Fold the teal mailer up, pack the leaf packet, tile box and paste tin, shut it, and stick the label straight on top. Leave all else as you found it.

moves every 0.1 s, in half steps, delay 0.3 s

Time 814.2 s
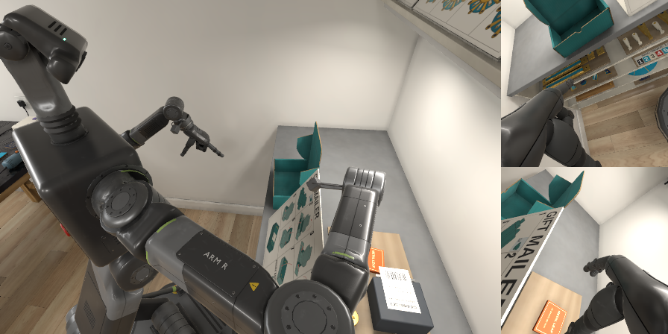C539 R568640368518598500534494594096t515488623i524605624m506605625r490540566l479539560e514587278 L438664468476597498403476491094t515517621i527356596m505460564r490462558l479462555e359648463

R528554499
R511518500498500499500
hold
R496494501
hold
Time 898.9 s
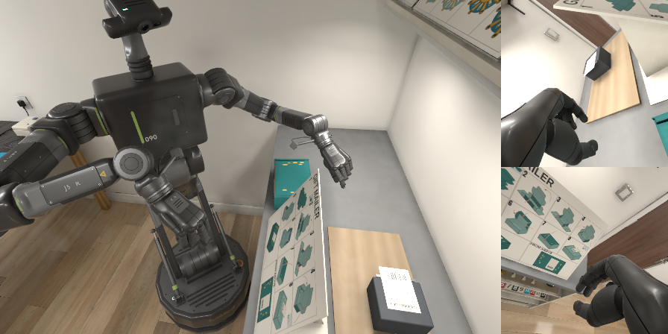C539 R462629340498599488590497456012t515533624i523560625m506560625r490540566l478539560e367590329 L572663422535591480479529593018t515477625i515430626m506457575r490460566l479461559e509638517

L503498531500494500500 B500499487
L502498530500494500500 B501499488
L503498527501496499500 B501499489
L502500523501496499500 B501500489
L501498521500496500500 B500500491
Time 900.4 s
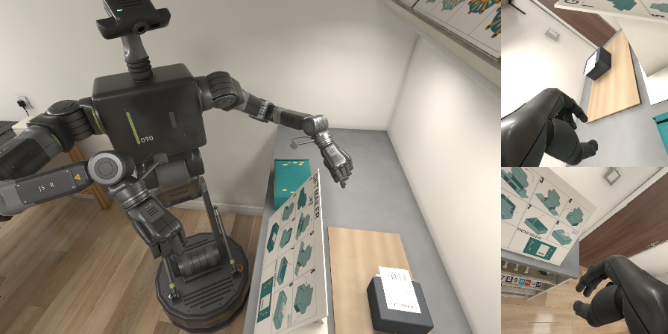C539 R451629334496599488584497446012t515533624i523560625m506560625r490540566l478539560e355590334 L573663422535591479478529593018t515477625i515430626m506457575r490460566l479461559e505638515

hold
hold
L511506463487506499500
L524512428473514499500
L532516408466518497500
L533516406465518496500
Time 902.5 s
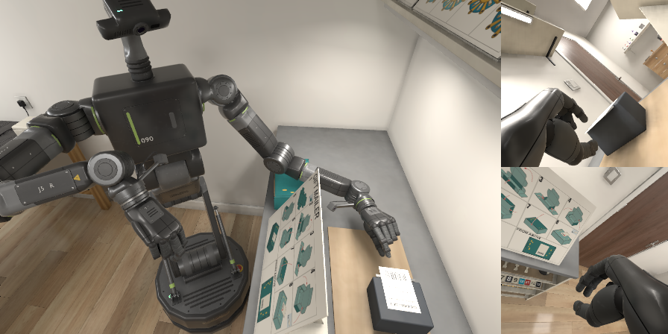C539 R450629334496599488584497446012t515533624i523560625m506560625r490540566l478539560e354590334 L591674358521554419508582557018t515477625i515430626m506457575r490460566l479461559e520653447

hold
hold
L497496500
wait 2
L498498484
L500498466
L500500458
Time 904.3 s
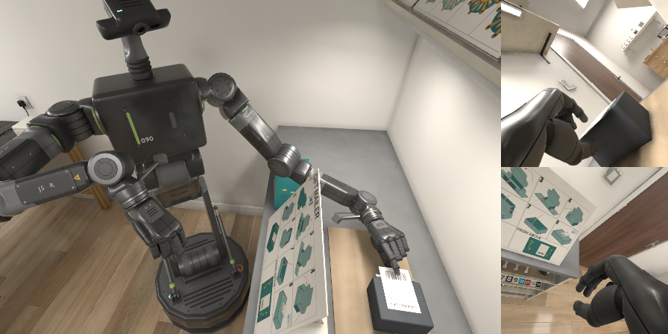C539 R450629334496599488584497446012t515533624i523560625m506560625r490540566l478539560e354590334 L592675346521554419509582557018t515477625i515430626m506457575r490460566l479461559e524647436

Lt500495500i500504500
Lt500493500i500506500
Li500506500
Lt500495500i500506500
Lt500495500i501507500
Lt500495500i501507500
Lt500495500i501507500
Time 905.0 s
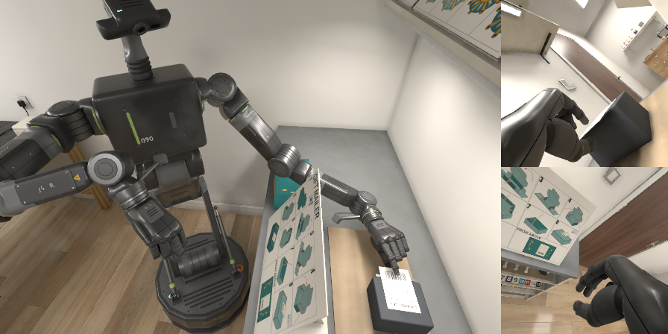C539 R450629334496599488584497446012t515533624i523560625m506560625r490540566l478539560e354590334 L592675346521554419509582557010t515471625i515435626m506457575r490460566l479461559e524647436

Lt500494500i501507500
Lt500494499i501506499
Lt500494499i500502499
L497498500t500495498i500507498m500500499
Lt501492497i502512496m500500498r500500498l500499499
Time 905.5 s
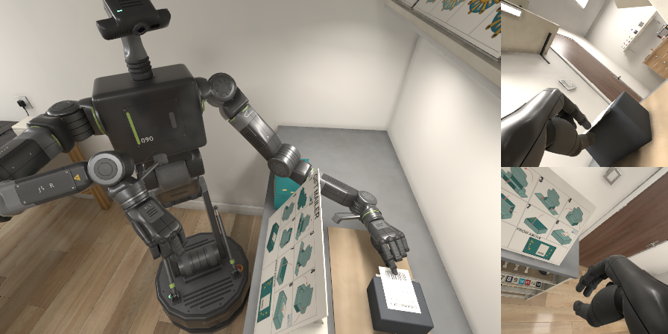C539 R450629334496599488584497446012t515533624i523560625m506560625r490540566l478539560e354590334 L592675346521554419509582557000t515464625i516444626m506457575r490460566l479461559e524647436

Lt501489496i503516494m500500497r500500497l500500497
Lm500500497r500500497l501500497
Li502514495m500500497r500500497l501499497
L496496501m500500497r500500497
L496492501m500500497r500500497l500500498
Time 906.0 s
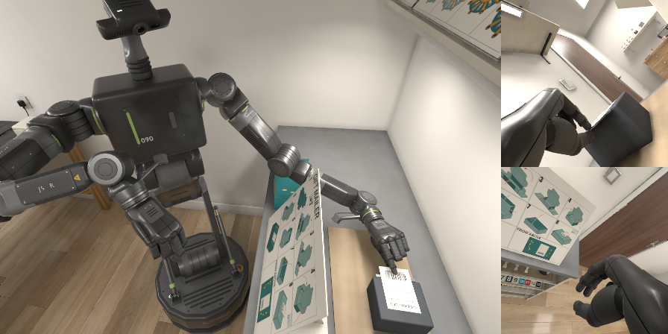C539 R450629334496599488584497446012t515533624i523560625m506560625r490540566l478539560e355590334 L592675346521554419509582557000t515461624i516446626m506456573r490460564l479461558e524647436

L496488501m500500497r500500497l500500498
L497486503m500500497l500500498
L497480503t502491497m500500497r500499497l500499498
L497474503
L497470503m500499497l500499499
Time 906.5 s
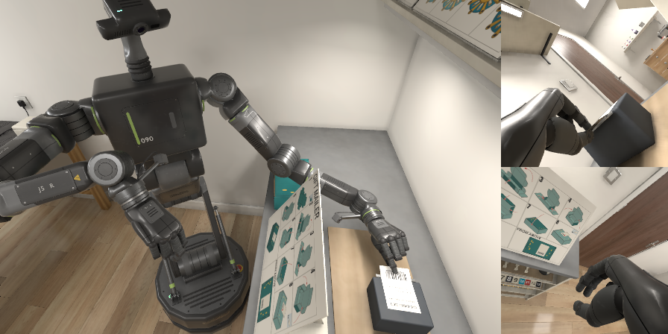C539 R451629334496599488584497446012t515533624i523560625m506560625r490540566l478539560e354590334 L592674346521554419508582557000t515460624i516447626m506456568r490460560l479460554e523648436

L497468506
L497464509t501494498i501508497r500499499l500499499e504502521
L499458513t501497499i501505498m500500501r500498500
L497454517m500500502r500499501l501500501
L496454516m500500503l501501502
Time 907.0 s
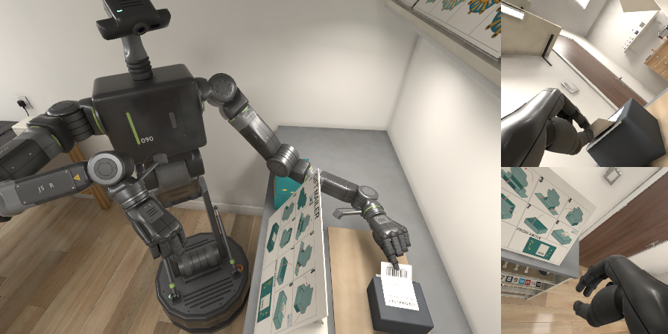C539 R450629334496599488584497446012t515533624i523560625m506560625r490540566l478539560e354590334 L592668346521555419508582557000t515459624i517449625m506455563r490459557l478459552e523649439

L496454516r500500502
L496456516
L497470511
L497486506
hold
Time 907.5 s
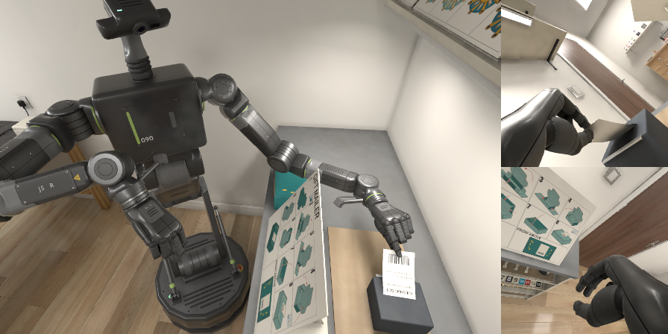C539 R450629334496599488584497446012t515533624i523560625m506560625r490540566l478539560e354590334 L592658349521555419508582557000t515460624i517448625m506455566r490458558l479459553e524650446

hold
L496480516
L493462535
L486456565503498503500
L475464585507496504500
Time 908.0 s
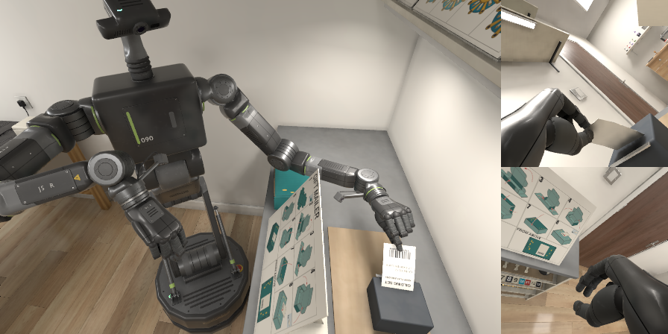C539 R451629334496599488584497446012t515533624i523560625m506560625r490540566l478539560e354590334 L592655351521555419508582557000t515460624i517448625m506455566r490458559l479459553e524650448

L471468598509496506500m500501501l500500501e494500615
L468470598510496507500t502495499i501507498m500501500
L465472598510496507500t502494498i501508497m500500499r499500499l500500499
L464474596510496507500t502493498i502509497m500499498r499500498l500499498
L461476596510496510500t502491497i502510496m500499498
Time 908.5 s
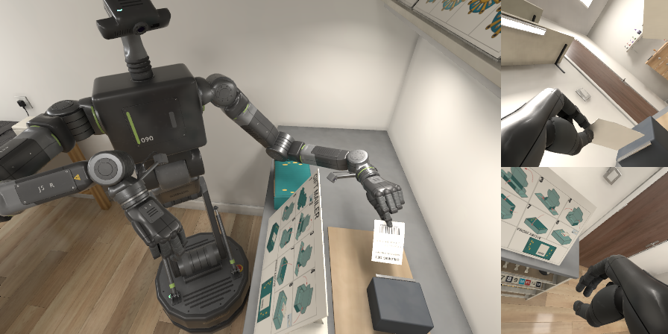C539 R450629334496599488584497446012t515533624i523560625m506560625r490540566l478539560e354590334 L588647367522558422505580560000t515460624i517448625m506456566r490458559l479459553e523651467

L458476596510496510500t502490497i502511496m500499498r500499498
L454480595510496510500m500500498l500500499
L452484594511496511500e452478585
L448486592511494514500e445476581
L444486591510494515500e438478574
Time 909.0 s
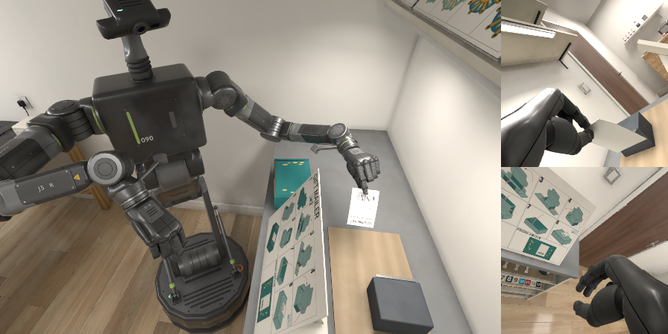C539 R450629334496599488584497446012t515533624i523560625m506560625r490540566l478539560e354590334 L578641392520566428497574567000t515460624i517449625m506455564r490458557l478458552e516647493

L440488589510494515500
L438492588510496515500
L440492587510496515500
L445492581510494515500
L465496553
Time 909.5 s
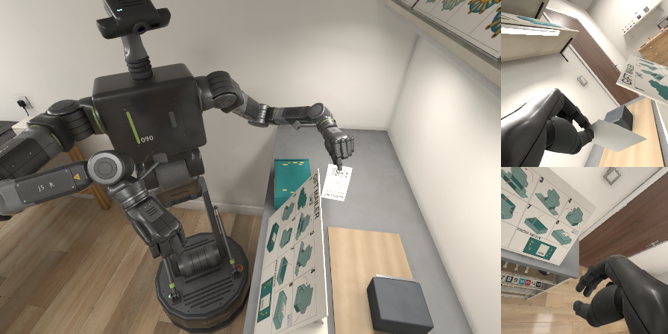C539 R450629334496599488584497446012t515533624i523560625m506560625r490540566l478539560e354590334 L565637416515575435485567573000t515459624i518449626m506455563r490457556l478458551e501642513

L485500521
Lt502492497i500509496
Lt502496499i500506498
Lt502497499i500504498m500500502r500500501l501500501
Lr500501502l501501502
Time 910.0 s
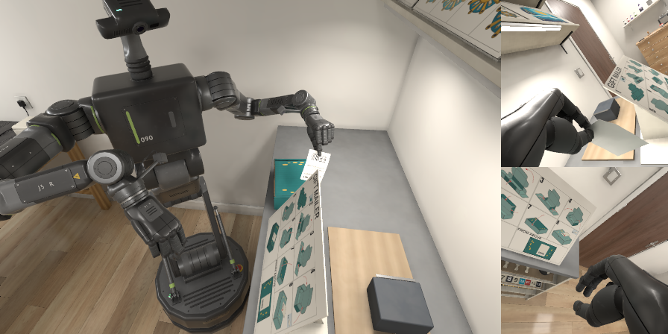C539 R450629335497599488584496446012t515533624i523560625m506560625r490540566l478539560e354590334 L553636432510579440476560576000t515459624i518449626m506455563r490457556l478458551e487639521

Lm500501503
L499498496r500501502
hold
hold
hold
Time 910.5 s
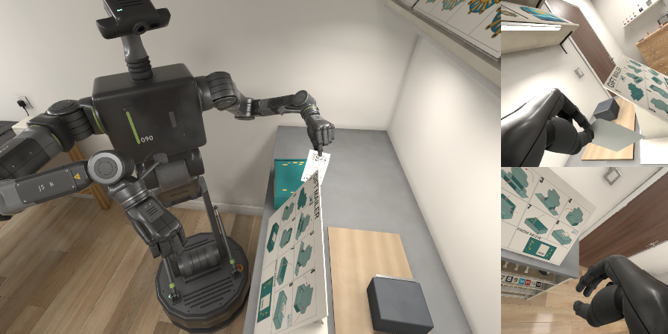C539 R450629335496599488584497446012t515533624i523560625m506560625r490540566l478539560e354590334 L554637432510579440477560576000t515460624i517448625m506456565r490458558l479459553e487639521

L499498496
B500500501
L499498493e506494503 B500500502
L499498490500502500500 B499500503
L499498487 B499500504
L499498487500502500500 B499500505
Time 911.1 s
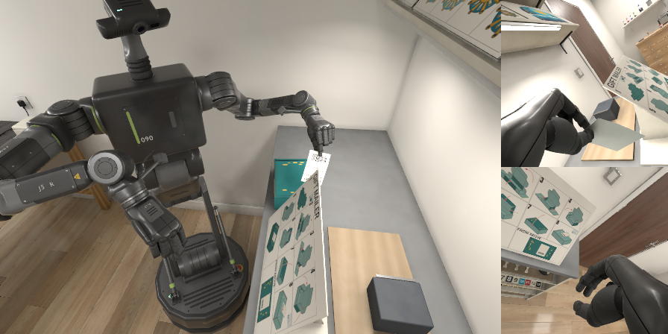C539 R450629335496599488584497446012t515533624i523560625m506560625r490540566l478539560e355590334 L554637431510579440476560576000t516460624i517448625m506456566r490459559l479460553e487639521

L499498484500502500500 B499500507
L499498479500504500500 B499500508
L497498477500504500500 B499500508
L499498476500504500500 B499500509
L499498473500504500500 B499500510
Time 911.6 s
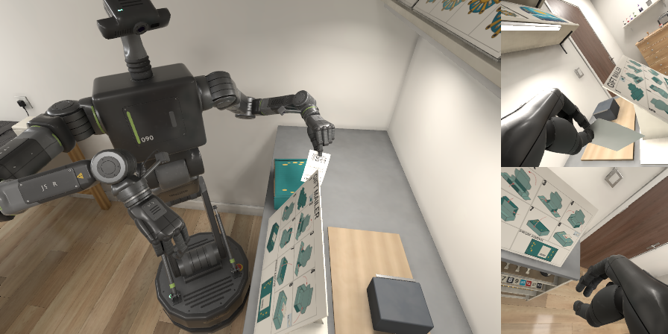C539 R452629336497599488585497448012t515533624i523560625m506560625r490540566l478539560e356590333 L554637431510579440476560576000t516460624i517448625m506456566r490459559l479460553e488639523

L498498472500504500500 B498500511
L498498469500506500500 B498500512
L497498470500506500500 B498500514
L499498466500506500500 B498500514
L497498463500506500500 B498500515
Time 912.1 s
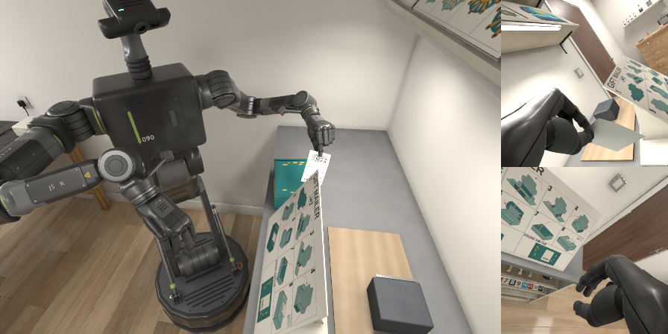C539 R456629337497599488587497451012t515533624i523560625m506560625r490540566l478539560e360590332 L554637431510579440476560576000t516460624i517448625m506456566r490459559l479460553e490639525

L498498460500506500500 B498500515
L497498459500508500500e533490493 B498500517
L497496458500508500500 B497500517
L498498458500508500500 B497500518
L497498454500508500500 B497500519
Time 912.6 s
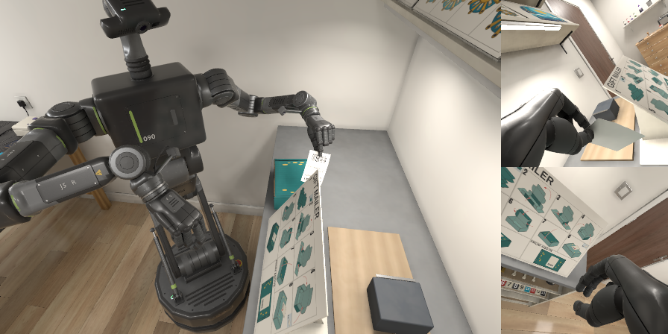C539 R461629341498599488590497456012t515533624i523560625m506560625r490540566l478539560e365590330 L554637431510579440476560576000t516460624i517448625m506456566r490459559l479460553e492638527

L497498452500508500500 B497500520
L498498450502508499500 B497500520
L497498451500508500500 B497500520
L498498451499508498500 B497500521
L498498449499510498500 B497500522
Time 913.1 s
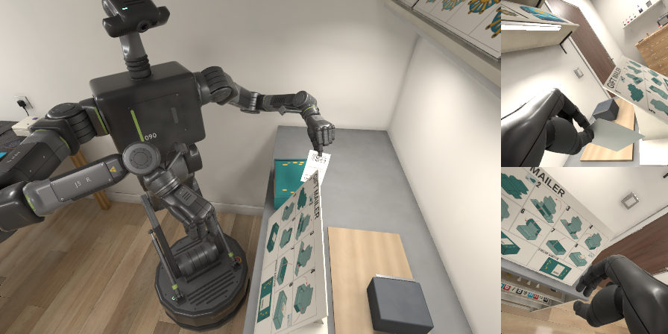C539 R467629345499599488593497462012t515533624i523560625m506560625r490540566l478539560e373590328 L554637431509579440476560576000t516460624i517448625m506456566r490459559l479460553e494636531

L497496447500510500500 B497500523
L497498445500510500500 B497500523
L497498444500510500500e547480482 B496500523
L498498444500510500500 B496500523
L496496443500510500500 B497500524
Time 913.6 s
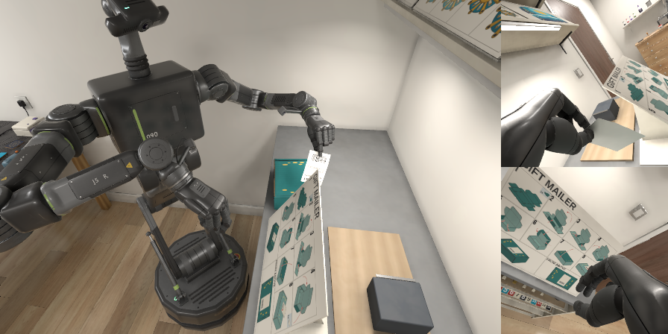C539 R474629351500599488595497470012t515533624i523560625m506560625r490540566l478539560e381590326 L554637431509579440477560576000t516460624i517448625m506456566r490459559l479460553e497634535

L496498444500510500500 B497500525
L495498440500510500500 B496500525
L497498442500510500500e547482473 B496500525
L496496443499510498500e546484471 B496500525
L496496443499512498500t501496498i501506498e545488468 B496500525
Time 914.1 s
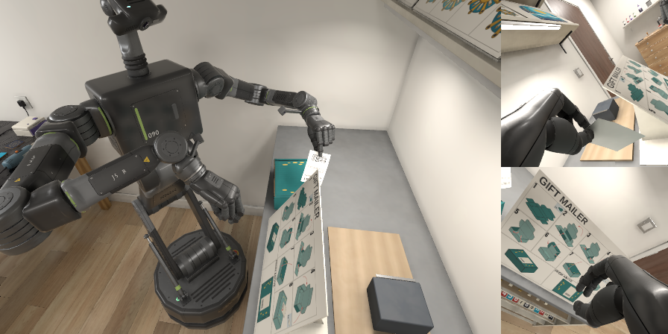C539 R482629359501599488598497480012t515533624i523560625m506560625r490540566l478539560e393590325 L554637431509580440476560576000t516460624i517448625m506456566r490459559l479460553e500628539

L496498441500510500500t501497499i501505499e542494464 B497500525
L497498441500510500500t501495499i501506498e538502460 B497500525
L498498441500510500500t501496499i500505498e536508457 B496500525
L497498442498512501500i500504499e533514453 B496500525
L495496443497510499500l500500501 B496500525
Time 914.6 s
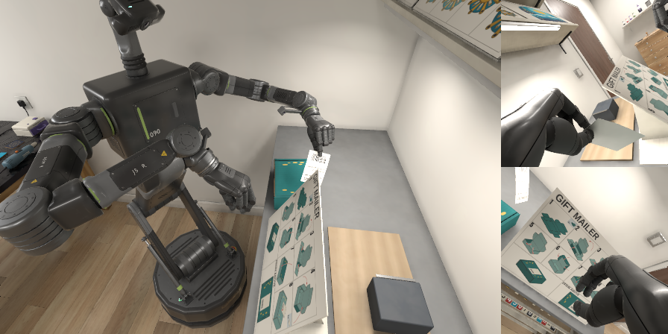C539 R487629366502599488599497488012t515533624i523560625m506560625r490540566l478539560e401590325 L553637431509580440476560576000t515460624i517448625m506456566r490459559l479460553e502626541

L496496443499510498500 B497500524
L495498443500510500500i501505498m500500501 B497500524
L498496443500510500500 B496500524
L497498443500510500500 B496500524
L494496444500510498500 B497500524
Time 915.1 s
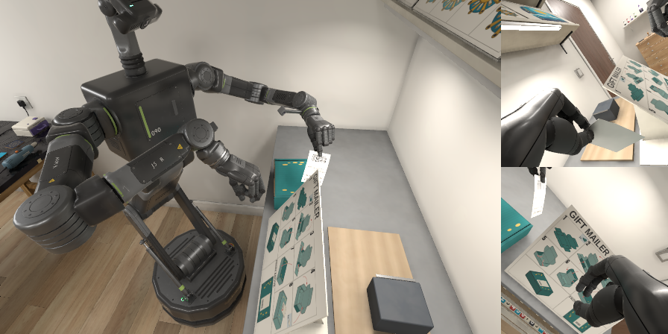C539 R493629375503599488600497498012t515533624i523560625m506560625r490540566l478539560e411590325 L554637431510579440476560576000t515460624i517449626m506456566r490459559l478460554e500629539

L494496446500510500500 B497500524
L497498448500510500500 B497500522
L496496448500510500500 B496500522
L495498448500510500500 B496500522
L494496450500508498500 B497500521
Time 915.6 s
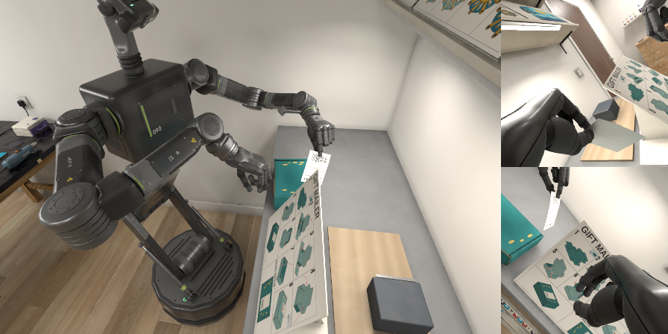C539 R498629384504599488600497507012t515533624i523560625m506560625r490540566l478539560e421590327 L554637431509580440476560576000t515460624i517449625m506456567r490459559l478460554e497634535

L495496452500508498500 B497500520
L498498452500508500500 B497500520
L499498454500508500500 B497500520
L497498456500508500500 B498500519
L496496460500508500500 B498500517
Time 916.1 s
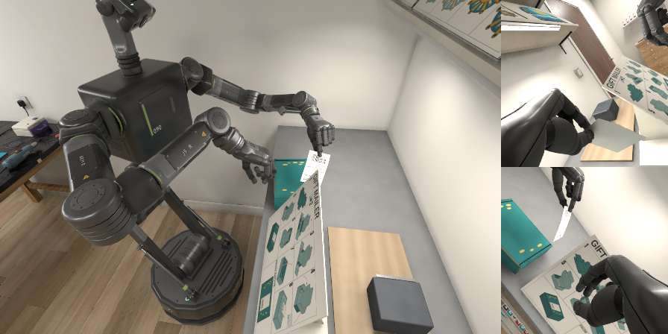C539 R502629392505599489599497515012t515533624i523560625m506560625r490540566l478539560e429590329 L553637431510580440477560576000t515460624i517449625m506456567r490459559l478460554e494636531

L495496460500508500500 B497500517
L495498462500506498500 B497500517
L496496464500506498500 B498500516
L496496466500506500500 B498500514
L499498466500506500500 B498500514
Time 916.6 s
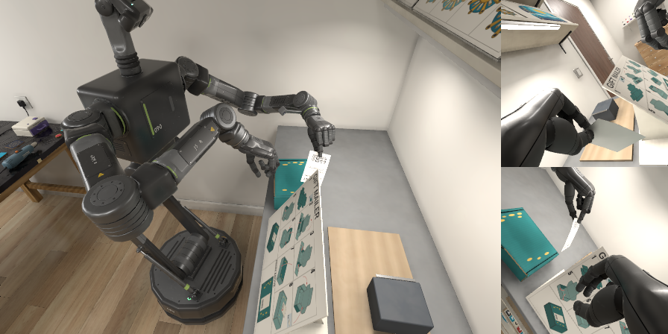C539 R504629399506599489598497522012t515533624i523560625m506560625r490540566l478539560e436590332 L554637431509580440477560576000t515460624i517449625m506456567r490459559l478460554e491636528

L497498470500506500500 B498500513
L497498472500506500500 B498500512
L497496474e511492483 B498500511
L497498478500504500500 B499500510
L497496480 B499500509
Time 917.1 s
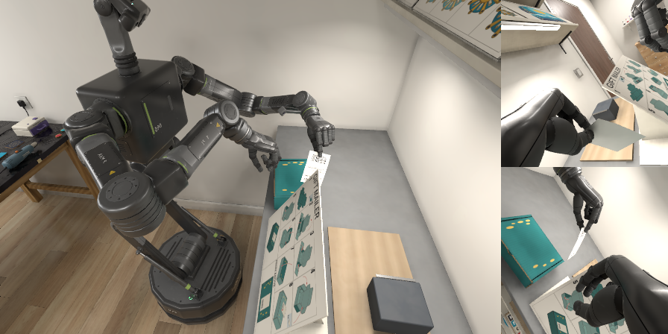C539 R506629405506599489596497527012t515533624i523560625m506560625r490540566l478539560e442590334 L553637431509580440477560576000t515460624i517449625m506456567r490459559l478460554e489636526

L498498480500504500500 B499500508
L497498484 B499500507
L497496486500504500500 B499500506
L497498488 B499500505
L497498492 B499500504
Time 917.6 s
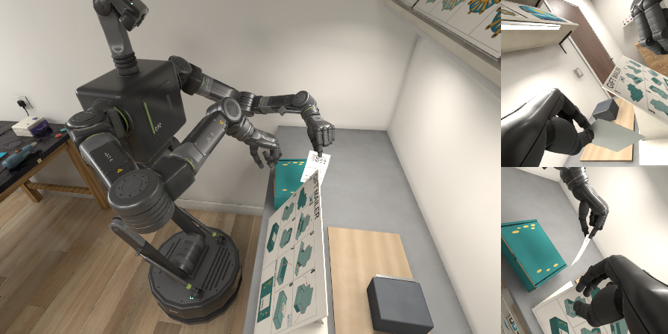C539 R507629409507599490595497531012t515533624i523560625m506560625r490540566l478539560e446590336 L553637430509580440476560576000t515460624i517449625m506456567r490459559l478460554e488635524

L499498494 B500500503
hold
hold
hold
L496498500
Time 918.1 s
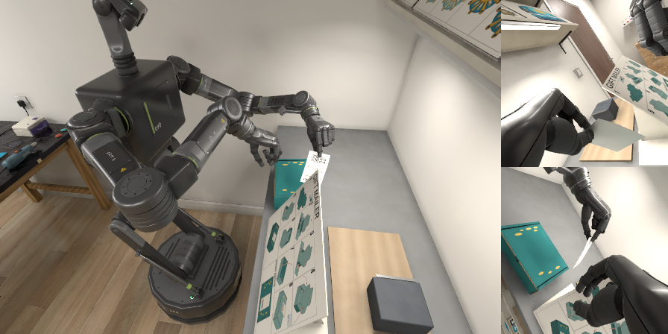C539 R507629411507599490595497533012t515533624i523560625m506560625r490540566l478539560e447590336 L553637430509580440476560576000t515460624i517449625m506456567r490459559l478460554e487635524

hold
hold
hold
L491496509506484501500
L482492516510470499500
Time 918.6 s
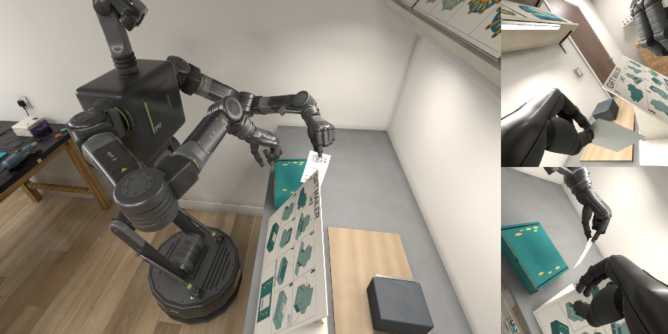C539 R507629411507599490595497533012t515533624i523560625m506560625r490540566l478539560e447590336 L553637430509580440476560576000t515460624i517449625m506456567r490459559l478460554e487635523

L474490521514462500500
L474488519512462499500
L476490518512462499500t502494498i501506498m500500499r500500499l501500499
L478490516512462499500t502493498i501508497m500499498r500499498
L480492518512462497500t502492498i501509497m500499497l500499498
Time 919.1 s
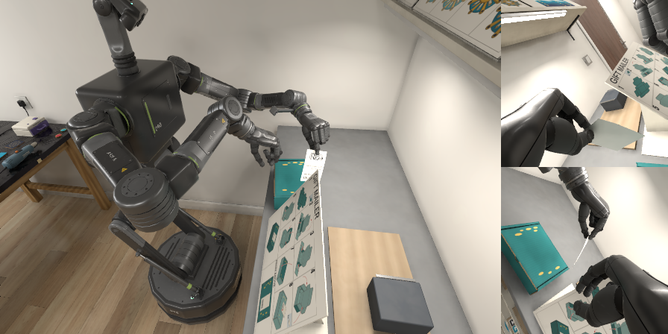C539 R507629411507599490594497533012t515533624i523560625m506560625r490540566l478539560e447590336 L551636434520584449461554574000t515460624i517449625m506456567r490459559l478460554e485634531

L480492518512462497500t502491497i501510496r500499498
L480494518511462495500t502490497i502511496m500500498
L478498516509460493500r500499498l500500499
L478500516507460491500
L476502514507460491500
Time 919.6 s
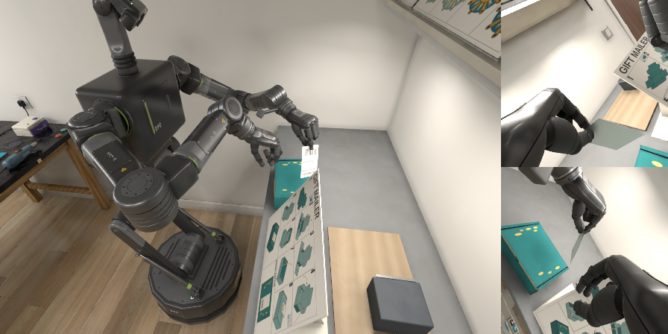C539 R507629411507599490595497532012t515533624i523560625m506560625r490540566l478539560e447590336 L546634439536588467439548563000t515460624i517449625m506455564r490458557l478459552e482637534

L478506514505462488500
L479510512506462485500
L479512512504464482500
R502502502500498500500 L477512508502464480500
R526528517502486502500 L477516508500464478500t502492497i501509496
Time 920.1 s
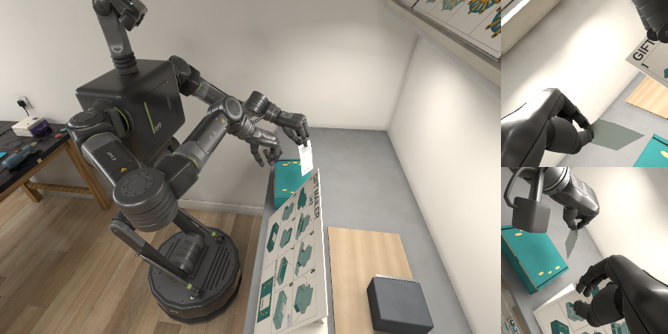C539 R507629411507599490595497533012t515533624i523560625m506560625r490540566l478539560e447590336 L542635443551585486425551542000t516459624i517449625m506455563r490457556l478459551e478645527

R555556530504474504500 L479518508500466478500t502491497i501510496
R574574538505468507500 L481520508499466476500i502511496
R576576540507466507500 L483518508499468476500
R576576542508466505500 L479520506499468476500i502510496
R574574540508466505500 L479522506499468476500t502495498i501506498
